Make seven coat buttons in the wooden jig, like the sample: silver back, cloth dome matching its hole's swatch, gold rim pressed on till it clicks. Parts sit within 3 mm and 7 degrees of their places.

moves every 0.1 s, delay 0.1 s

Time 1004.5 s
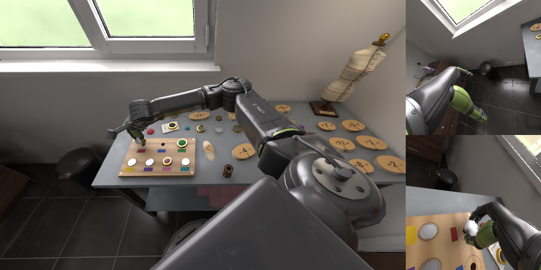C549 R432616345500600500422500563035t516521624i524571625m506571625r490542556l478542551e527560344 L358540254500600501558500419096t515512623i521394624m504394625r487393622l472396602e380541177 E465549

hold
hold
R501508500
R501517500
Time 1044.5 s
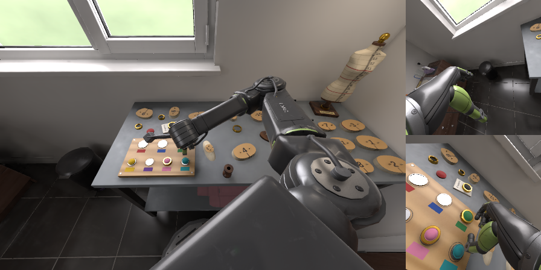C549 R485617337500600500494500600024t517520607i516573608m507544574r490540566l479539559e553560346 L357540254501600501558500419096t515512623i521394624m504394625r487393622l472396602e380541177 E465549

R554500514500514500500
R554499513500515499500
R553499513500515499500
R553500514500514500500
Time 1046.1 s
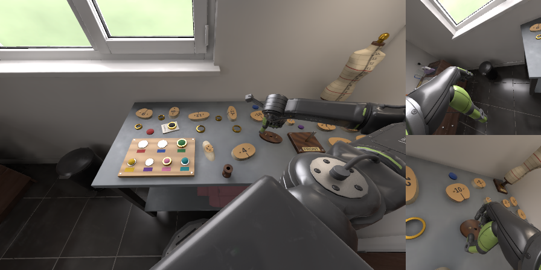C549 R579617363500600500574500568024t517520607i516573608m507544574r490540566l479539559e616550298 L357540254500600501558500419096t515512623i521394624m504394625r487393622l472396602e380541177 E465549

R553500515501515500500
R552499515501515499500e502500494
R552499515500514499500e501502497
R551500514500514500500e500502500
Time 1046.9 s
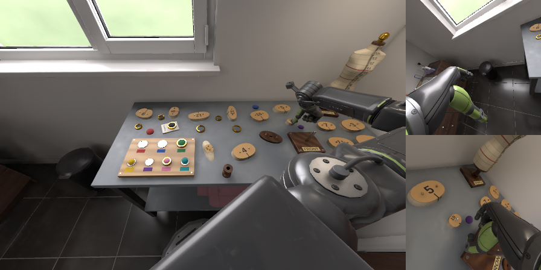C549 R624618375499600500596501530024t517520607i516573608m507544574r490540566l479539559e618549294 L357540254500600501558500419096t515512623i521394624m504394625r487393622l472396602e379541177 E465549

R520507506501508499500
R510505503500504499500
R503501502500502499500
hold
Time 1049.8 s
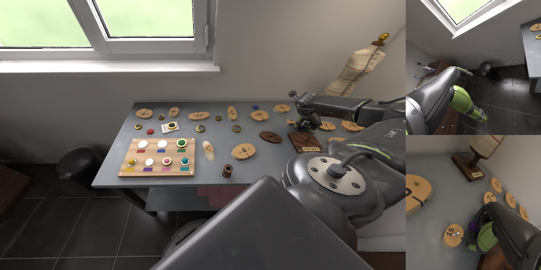C549 R633632376500600500598500519013t517526606i518565607m507544571r491540563l479539557e614551302 L357540254500600501558500419096t515512623i521394624m504394625r487393622l472396602e379541177 E465549

Rt500503499m500500497l501501498
Rm500500497r500500497l500500498
hold
R500496500m500500497r499500497l500500498
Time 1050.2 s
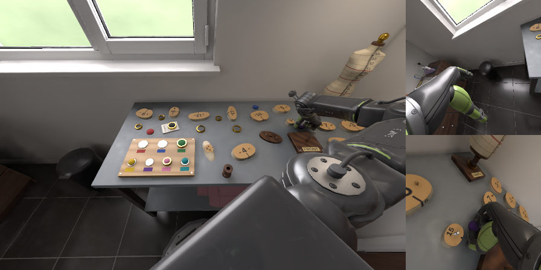C549 R633632376500600500598500519013t517527606i518566607m507544568r491540560l479540554e614551302 L357540254500600501558500419096t515512623i521394624m504394625r487393622l472396602e380541177 E465549

R500490500
R496481500500498500500i501494499m500500497r500501498l500501498
R490470498500494500500e507499484
R478469496500490500500e508500481
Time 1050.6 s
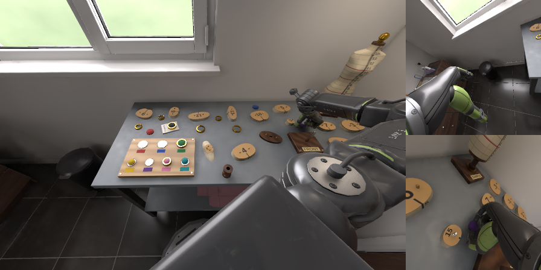C549 R632628376500600500598500520012t518527606i518566607m507544564r490540558l479540552e615550300 L357540254500600501558500419096t515512623i521394624m504394625r487393622l472396602e379541177 E465549

R462476493500488500500i500495498m500501499r499502499l500501499
R451485492500487499500
R447493491500487500500
R446498490500487500500
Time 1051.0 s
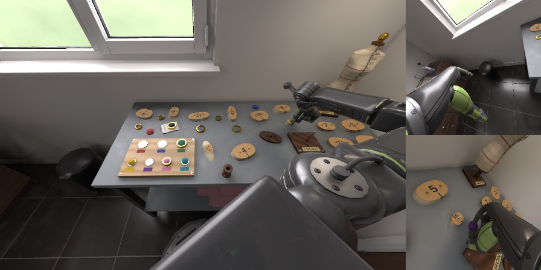C549 R617618374500600500593500537013t518527606i517565608m507545563r490542556l478541551e618549294 L357540254500600501558500419096t515512623i521394624m504394625r487393622l472396602e379541177 E465549

R447500489499487500500e499502504
R447500489499486500500e497504508
R447499489500487501500e496502510
R446499488500487501500e494502515
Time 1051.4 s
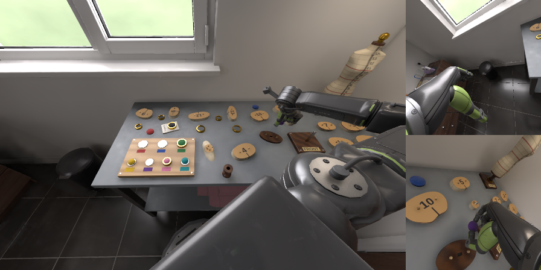C549 R594617369501600500584499555013t518527606i517565608m507545563r490542556l478541551e617550296 L357540254500600501558500419096t515512623i521394624m504394625r487393622l472396602e380541177 E465549

R447500488499487500500e493504518
R447500488499486500500
R447500487500486501500
R448499487500487501500
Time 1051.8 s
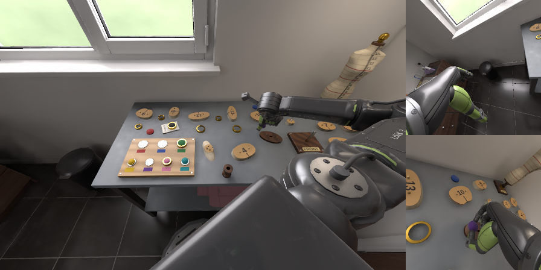C549 R570617364501600500571499571013t518527606i517565608m507545563r490542556l478541551e614551304 L357540254500600501558500419096t515512623i521394624m504394625r487393622l472396602e380541177 E465549

R448500487499487500500
R448500486499487500500
R448500485500487500500
R449499485500487500500t498502499i501495497r500501500
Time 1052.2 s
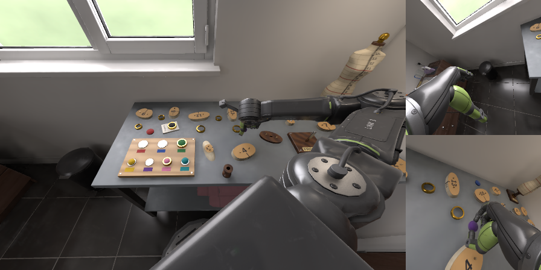C549 R547617358500600500555500584013t518527606i517565608m507545563r490542556l478541551e605553317 L357540254500600501558500419096t515512623i521394624m504394625r487393622l472396602e380541177 E465549

R449499485500486501500
R448500484500486501500e460505532
R448500484499487500500e457506531
R449499484499487500500e454507527
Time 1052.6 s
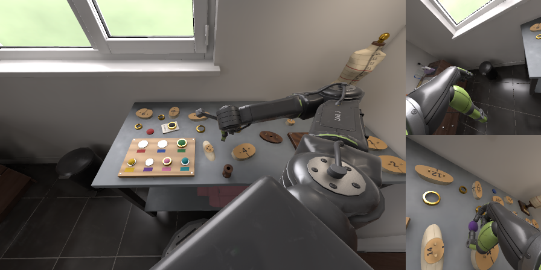C549 R524617351500600500537500593013t516527607i517565607m507545563r490543556l478541551e590557331 L357540254500600501558500419096t515512623i521394624m504394625r487393622l472396602e380541177 E465549

R450500483500487500500e453505524
R450499482500487501500e452505520
R450499482500487501500
R450499482500486500500
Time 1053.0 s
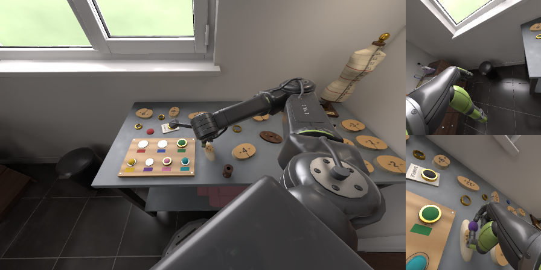C549 R501617343500600500517500599013t516527607i517565607m507545563r490543556l478541551e568559342 L357540254500600501558500419096t515512623i521394624m504394625r487393622l472396602e380541177 E465549

R449500481500486500500e447494510
R450499481500487501500e449491506
R451498481500487501500
R451499480500486501500
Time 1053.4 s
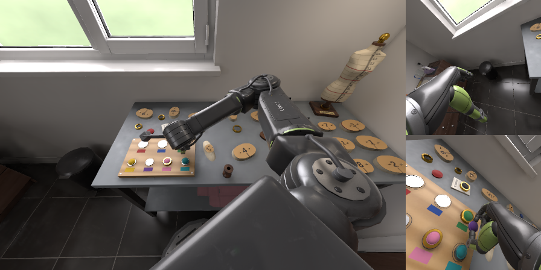C549 R478617335500600500497500600013t516527607i517565607m507545563r490543556l478541551e546559346 L357540254500600501558500419096t515512623i521394624m504394625r487393622l472396602e380541177 E465549

R452500480500487501500
R455500480500487501500
R461501482500486500500
R470502487500488501500
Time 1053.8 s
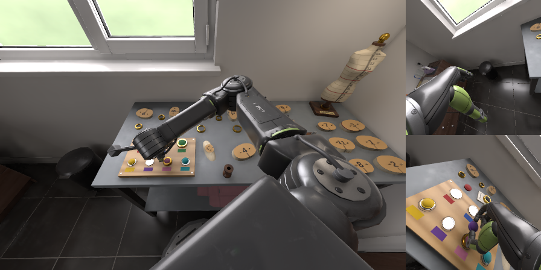C549 R457617326500600500477500597013t516527607i517565607m507545563r490543556l478541551e526559344 L358540254500600501558500419096t515512623i521394624m504394625r487393622l472396602e380541177 E465549

R480502491500493501500
R490501495500497501500
R497500498
hold
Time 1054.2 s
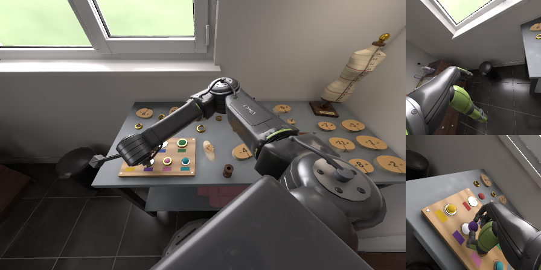C549 R447618322500600500465500594013t516527607i517565607m507545563r490543556l478541551e518559342 L358540254500600501558500419096t515512623i521394624m504394625r487393622l472396602e380541177 E465549

hold
R501505500
R501510500
R501513500
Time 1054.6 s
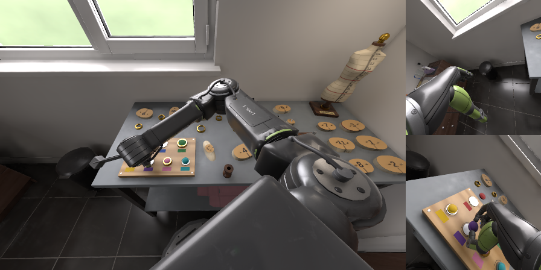C549 R446620322500600500465500594013t516527607i517565607m507545563r490543556l478541551e518560342 L358540254500600501558500419096t515512623i521394624m504394625r487393622l472396602e380541177 E465549

R501513500500499500500
R501510500
R502505500
hold
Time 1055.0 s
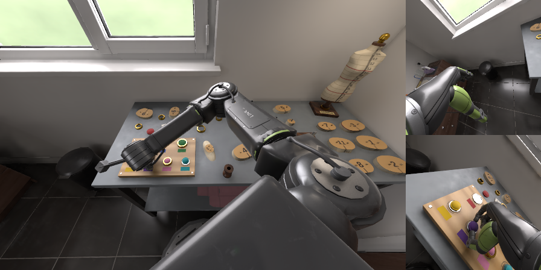C549 R446626322500600500464500593013t516527607i517565607m507545563r490543556l478541551e518563342 L358540254500600501558500419096t515512623i521394624m504394625r487393622l472396602e380541177 E465549

hold
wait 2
R502499501
Rt501502499
hold
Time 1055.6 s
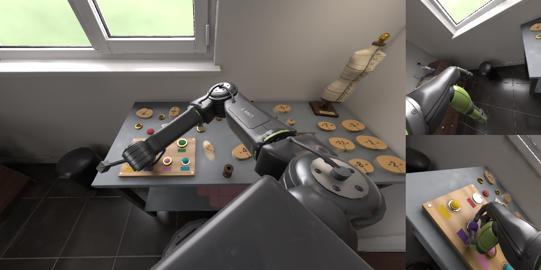C549 R447626322500600500464500593013t516527607i517565607m507545563r490543556l478541551e518563342 L358540254500600501558500419096t515512623i521394624m504394625r487393622l472396602e380541177 E465549

hold
Rt500501499i501497499
Rt499500500i500500501
Rt499498500i500502500
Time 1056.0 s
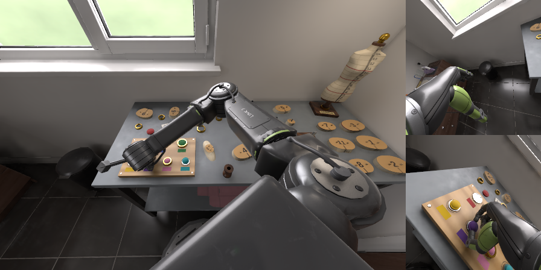C549 R447626322500600500464500593013t517527607i518565607m507545563r490543556l478541551e518563342 L358540254500600501558500419096t515512623i521394624m504394625r487393622l472396602e380541177 E465549

Rt499495501i499504500
Rt499493500i499507499m500499503r500499502l500499501
Rm500499507r500498504l500498505
Rt500498499m500498507r500499503l500499504
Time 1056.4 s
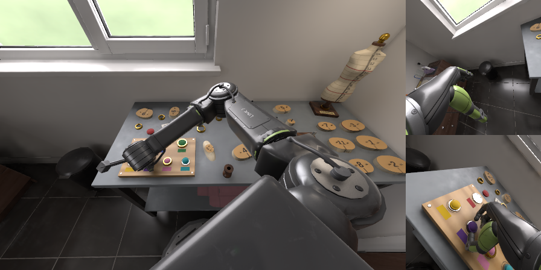C549 R447626322500600500464500593022t516521607i517571607m507544564r490542557l478541551e518563342 L358540254500600501558500419096t515512623i521394624m504394625r487393622l472396602e380541177 E465549

Ri500501500m500500506r500499506
Rm500500505l501499504
Rr500499505l501499504
Rr500500502l501499504
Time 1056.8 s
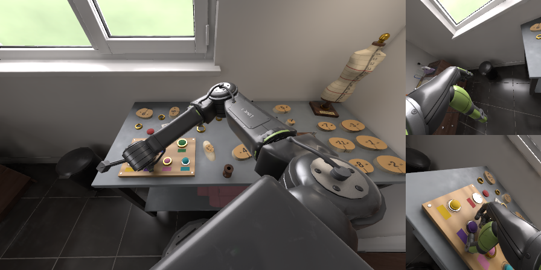C549 R447626322500600500464500593023t516520606i517573607m507543573r490541564l478539557e518563342 L358540254500600501558500419096t515512623i521394624m504394625r487393622l472396602e380541177 E465549

Rr500500502
R501496500
R501490500
R507485500500501500500
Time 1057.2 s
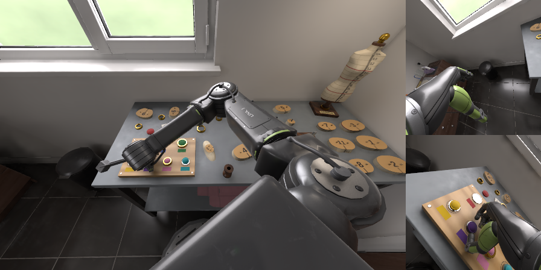C549 R446625322500600500464500593023t516520606i517573607m507543574r490540566l479539560e518563342 L358540254500600501558500419096t515512623i521394624m504394625r487393622l472396602e380541177 E465549

R517482500500502500500
R528483500500502500500
R540489500500502500500
R547495500500503500500
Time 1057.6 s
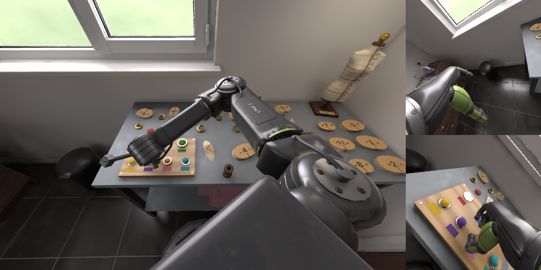C549 R455618322500600500466500594023t516520606i517573607m507543574r490540566l479539560e524559344 L358540254501600501558500419096t515512623i521394624m504394625r487393622l472396602e380541177 E465549

R549498500500503500500
R545500500500503500500
R539501500500503499500
R531502500500502499500
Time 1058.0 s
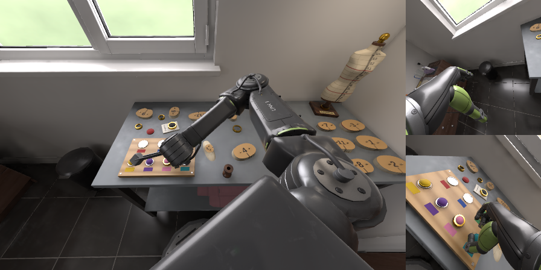C549 R475618322499600500471500596023t516520606i517573607m507543574r490540566l479539560e540558346 L358540254500600501558500419096t515512623i521394624m504394625r487393622l472396602e380541177 E465549

R521502500
R512501500499501500500
R505500500
R502500500
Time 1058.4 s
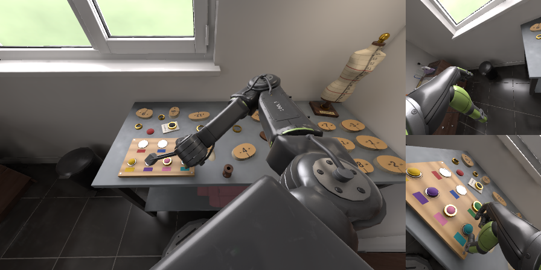C549 R483618323500600500473500596023t516520606i517573607m507543574r490540566l479539560e549559346 L357540254500600501558500419096t515512623i521394624m504394625r487393622l472396602e380541177 E465549

hold
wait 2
R502504500
R502510500
R502514500
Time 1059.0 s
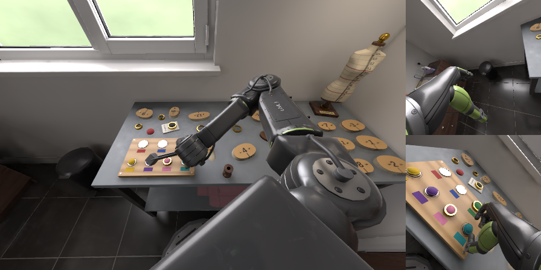C549 R483619323500600500473500596023t516520606i517573607m507543574r490540566l479539560e549559346 L357540254500600501558500419096t515512623i521394624m504394625r487393622l472396602e380541177 E465549

R501514500
R501510500
R501505500
R501502500
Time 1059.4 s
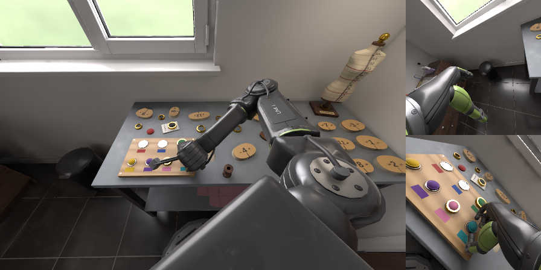C549 R483625323500600500473500596023t516520606i517573607m507543574r490540566l479539560e549562346 L357540254500600501558500419096t515512623i521394624m504394625r487393622l472396602e380541177 E465549

hold
hold
Rt501505500i500496501
hold
Ri501495500
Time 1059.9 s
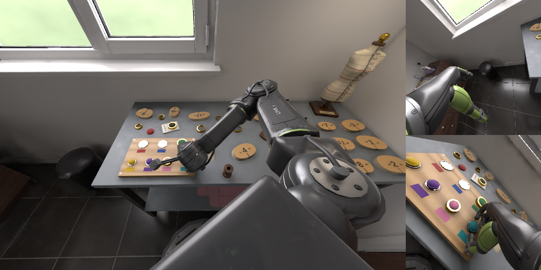C549 R483626323500600500473500596022t516521606i517573607m507543574r490540566l479539560e549563346 L357540254500600501558500419096t515512623i521394624m504394625r487393622l472396602e380541177 E465549

Ri501495500
Rt500502500i500495500
Ri500495500
Rt500503500i500495500
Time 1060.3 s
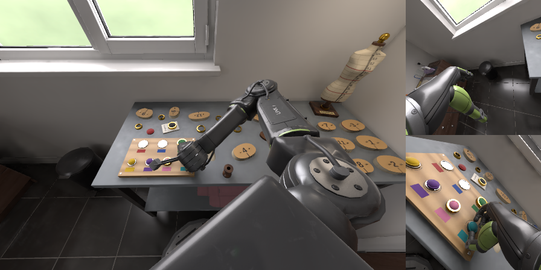C549 R483626323500600500473500596014t517526606i517566608m507543574r490540566l479539560e549563346 L357540254500600501558500419096t515512623i521394624m504394625r487393622l472396602e380541177 E465549

Rt500500499i500499499
Rt500502499i500497498m500500498r500500497l500501498
Rm500500497l501500497
Rt501503499i501496499m500500497r500500497
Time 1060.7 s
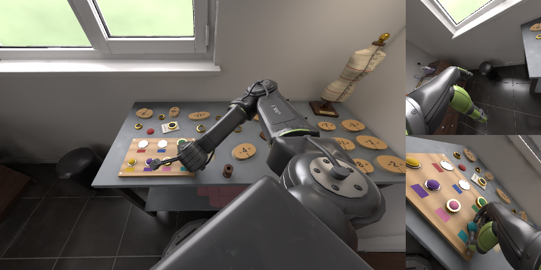C549 R483626323500600500473500596013t517526606i518564608m507543573r490540566l479539559e549563346 L357540254500600501558500419096t515512623i521394624m504394625r487393622l472396602e380541177 E465549

Rm500500497r500500497l500500497
Rm500500497r500500497
Rm500500497
Rr500501498l500501499
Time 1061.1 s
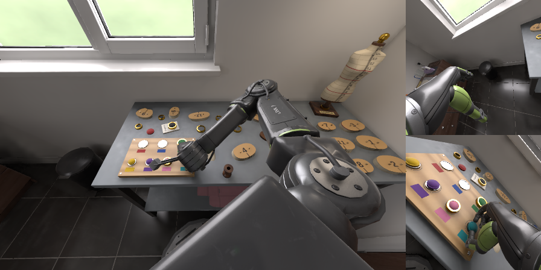C549 R483626323500600500473500596012t518527607i518565608m507543569r490540561l479539555e549563346 L357540254500600501558500419096t515512623i521394624m504394625r487393622l472396602e380541177 E465549

Ri500497499
Rt500501500i500499500m500500501r500500501
R501501500t500499500i500501500r500499501l500499501
Rt500496501i500503500
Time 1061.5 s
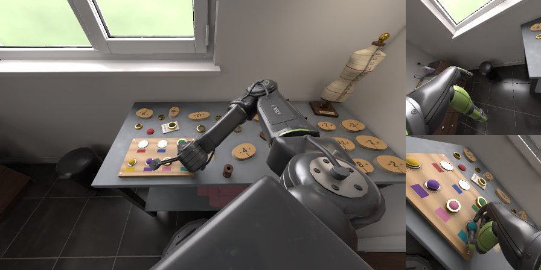C549 R483626323500600500473500596012t518527607i518565608m507543568r490541560l478540554e549563346 L357540254500600501558500419096t515512623i521394624m504394625r487393622l472396602e380541177 E465549

Rt499494500i499506500
Rt498488501i499514500m500500503r500500502l501500502
R501499500t498492500i499510500m500500504
Rm500500504r500500502
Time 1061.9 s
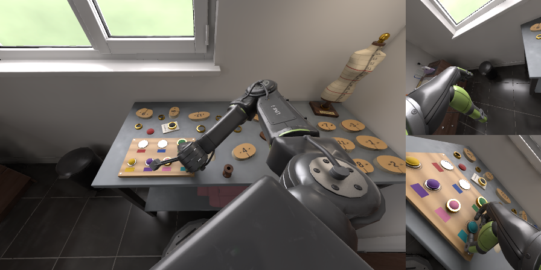C549 R483626323500600500473500596027t516518608i517575608m507543570r490540562l479539556e549563346 L357540254500600501558500419096t515512623i521394624m504394625r487393622l472396602e380541177 E465549

Rt500500499m500500503r500500502l500500502
Rr500500502
Rr500500502l500500502
Rr500500502
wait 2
R501498500
R501492500
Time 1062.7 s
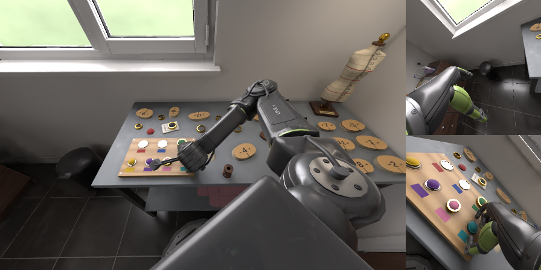C549 R483626323500600500473500596030t516516607i517578608m507543574r490540566l479539559e549563346 L357540254500600501558500419096t515512623i521394624m504394625r487393622l472396602e380541177 E465549

R500486501
R492482509501497500500
R481481519501493500500
R471486528500490500500
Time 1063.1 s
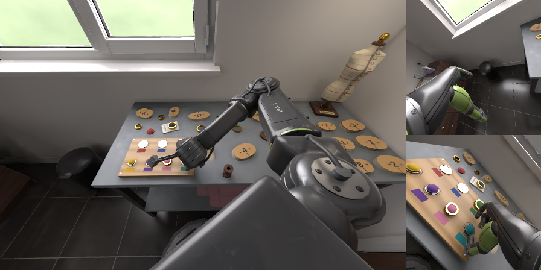C549 R481621324500600500471500596030t516516607i517578608m507543574r490540566l479539559e549560346 L357540254500600501558500419096t515512623i521394624m504394625r487393622l472396602e380541177 E465549

R464493535499489500500
R461497538500489500500
R460498538500489501500
R460499537500489501500
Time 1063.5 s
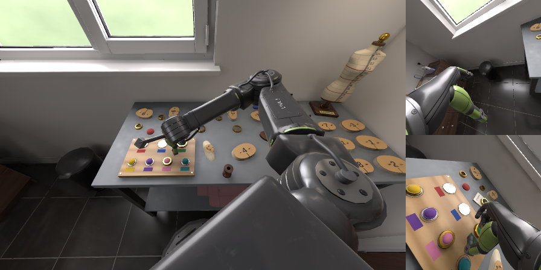C549 R466617339501600500456501590030t516516607i517578608m507543574r490540566l479539559e547555347 L357540254500600501558500419096t515512623i521394624m504394625r487393622l472396602e380541177 E465549

R461500538501488501500
R460500538501488501500
R462501536500489501500
R465505533500489501500
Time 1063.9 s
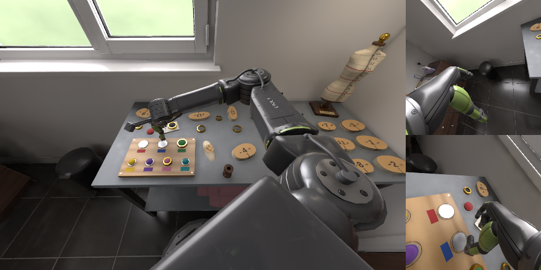C549 R449617356501600500441501581030t516516607i517578608m507543574r490540566l479539559e538555346 L357540254500600501558500419096t515512623i521394624m504394625r487393622l472396602e380541177 E465549

R471508528501489501500
R481509519501492501500
R490508510500495501500
R496505504
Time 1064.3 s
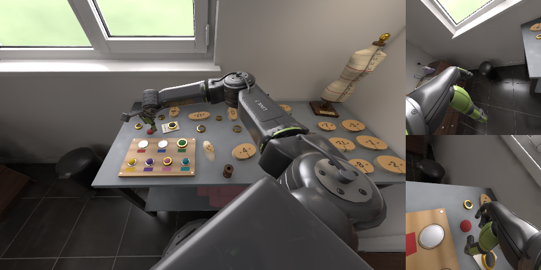C549 R436620368501600500430501571030t516516607i517578608m507543574r490540566l479539559e529557345 L358540254500600501558500419096t515512623i521394624m504394625r487393622l472396602e381541177 E465549

hold
R501500500501500501500
hold
hold
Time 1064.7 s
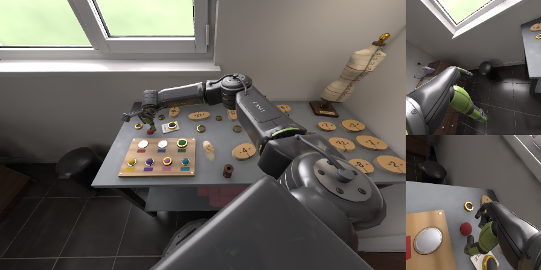C549 R434622369500600500428500569030t516516607i517578608m507543574r490540566l479539559e527558345 L358540254500600501558500419096t515512623i521394624m504394625r487393622l472396602e380541177 E465549

R501507500
R500515499
R500519499
R501520500
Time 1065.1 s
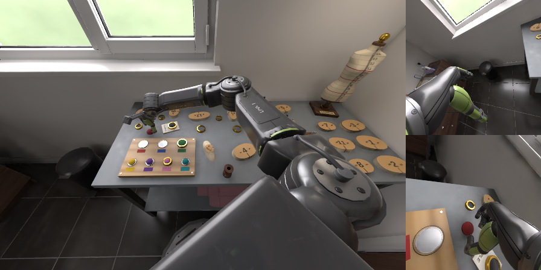C549 R434625369500600500428500569030t516516607i517578608m507543574r490540566l479539559e527560344 L358540254500600501558500419096t515512623i521394624m504394625r487393622l472396602e380541177 E465549

R501515500
R501508500
R501502499
Ri499500500
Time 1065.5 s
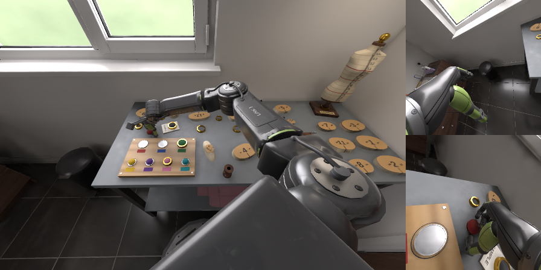C549 R434632369500600500428500570029t516516607i517578608m507543574r490540566l479539559e526563344 L358540254500600501558500419096t515512623i521394624m504394625r487393622l472396602e380541177 E465549

Ri499500500
hold
Rt501505500i501495500
hold
hold
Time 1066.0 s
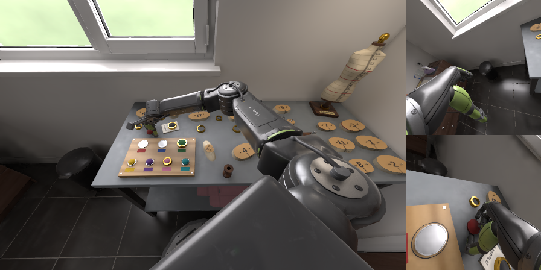C549 R434632369500600500428500570026t516518607i516575607m507543574r490540566l479539559e526563344 L358540254500600501558500419096t515512623i521394624m504394625r487393622l472396602e380541177 E465549

Rt500503500i500495501
hold
Rt500502500i500498501
Rt500499499i500499499
Rt500502499i500497499m500500497r500500497l500500498
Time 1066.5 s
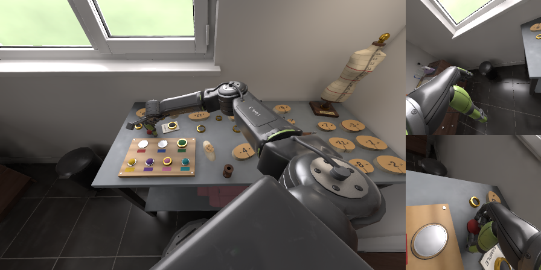C549 R434632369500600500428499570021t516521607i517571608m507543574r490540566l479539559e526563344 L358540254500600501558500419096t515512623i521394624m504394625r487393622l472396602e380541177 E465549

Rl501500497
Rt501504499i501495499m500500497r500500497
Rt501504499m500500497r500500497l501501497
Rm500500497r500500497
